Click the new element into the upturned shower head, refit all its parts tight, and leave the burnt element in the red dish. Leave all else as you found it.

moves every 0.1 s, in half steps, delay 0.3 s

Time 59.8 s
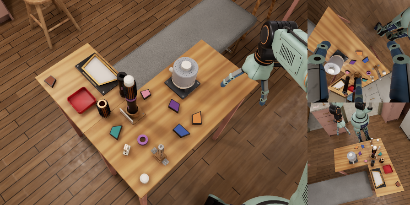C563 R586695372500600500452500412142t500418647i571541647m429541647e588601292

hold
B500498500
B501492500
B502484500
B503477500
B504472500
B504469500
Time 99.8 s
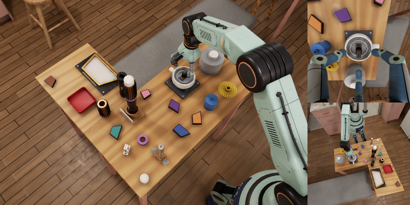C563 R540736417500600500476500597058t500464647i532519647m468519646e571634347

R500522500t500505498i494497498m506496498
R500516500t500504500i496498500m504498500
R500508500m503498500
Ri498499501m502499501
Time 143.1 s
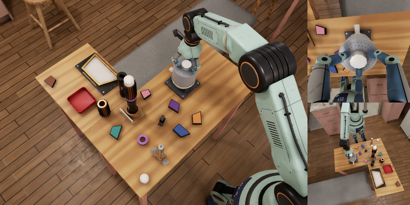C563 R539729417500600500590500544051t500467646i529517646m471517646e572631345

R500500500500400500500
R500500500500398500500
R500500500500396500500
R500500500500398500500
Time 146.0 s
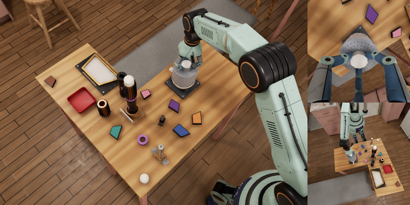C563 R539729416500600500411500546036t500474646i524513646m478513646e572631345

R499500502500600500500t500528485i465481477m532481478
R499500502500604500500t500531483i463479474m535479475
R499500502500602500500i463480474
R500500503500604500500
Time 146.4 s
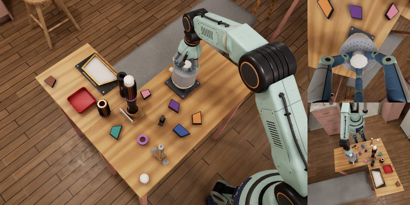C563 R539729416500600500466500594036t500474646i523513646m478513646e572631345

R500500503500604500500
R500500503500604500500
R500500503500604500500
R500500503500604500500
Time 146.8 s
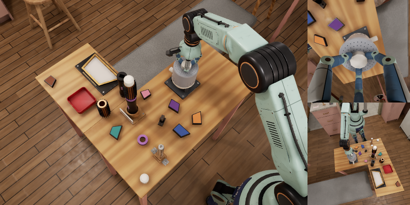C563 R539729416500600500533500594036t500474646i523513646m478513646e572631345

R500500503500604500500
R500500503500604500500
R500500503500604500500
R500500503500604500500
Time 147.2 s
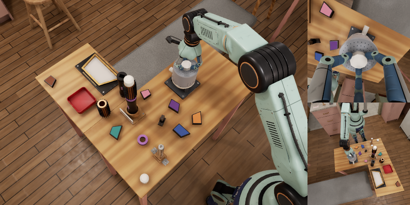C563 R539729416500600500594500534036t500474646i523513646m478513646e572632345

R500500503500604500500
R502500501500604500500
R502500501500596500500
R502500501500580500500
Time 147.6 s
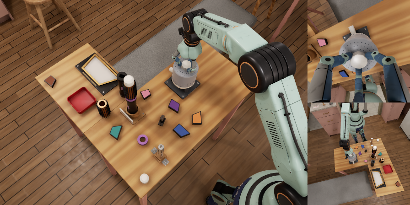C563 R539730416500600500595500467036t500474646i523513646m478513646e572632345

R502498501500554500500
R502498501500524500500
R502498501500506500500
hold
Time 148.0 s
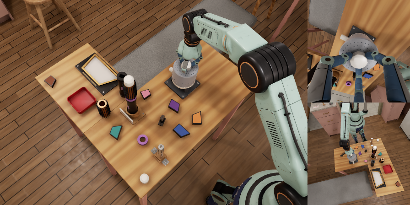C563 R539730416500600500560500420036t500474646i523513646m478513646e572631345

hold
R502498501500496500500t500516493i480488490m520489490
Rt500499500i499500500m501500500
R502498501500494500500t500498500i502501500m499501500
R502500501500488500500t500496500i503502500m497502500
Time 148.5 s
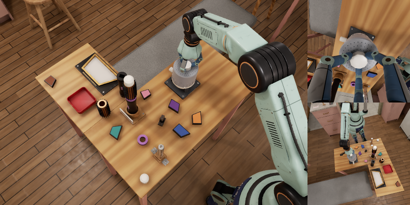C563 R539730416500600500558500419036t500474646i523513646m478513646e572632345

R500500500500466500500t500495500i505502500m496503500
R500500500500438500500t500494500i505502500m496503500
R500500500502410501500t500496500
R500500500502392501500
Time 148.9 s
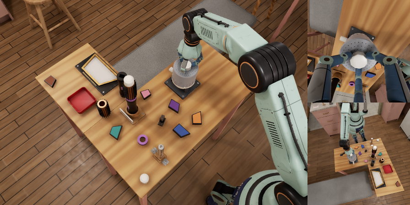C563 R539729417500600500565500424043t500471646i525515646m474515646e572632345

R500500500500386500500
R500500500500384500500
R500500500500382500500
R500500500500386500500
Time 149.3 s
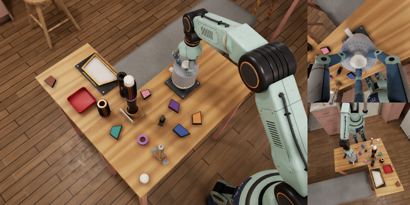C563 R539729417500600500599500483052t500466646i529517646m470517647e572631345

R500500500500384500500
R500500500500382500500
R500500500500382500500
R500500500500384500500
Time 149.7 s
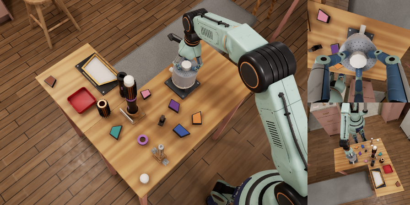C563 R539729417500600500568500573052t500466646i529517646m470517647e572632345

R500500500500384500500
R500500500500384500500
R500500500500386500500
R500500500500388500500
